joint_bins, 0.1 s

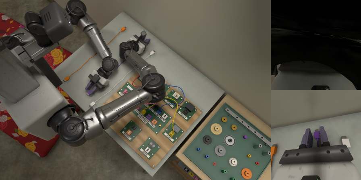R joints 86 13 -115 92 13 -68 -71, 642 5 30, 90 8 -42, 9 -100 0, 25. L joints 78 14 -108 110 139 -69 83, 215 -35 29, -90 -9 -43, 10 -99 0, 25. Torso joints 226. Base. Camera 106 -503 1185, 24 25 -94, 75 -66 1

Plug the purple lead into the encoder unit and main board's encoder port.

128 128 128 128 128 128 128 67 128 128 128 128 128 128 128 67 128 128 128 128
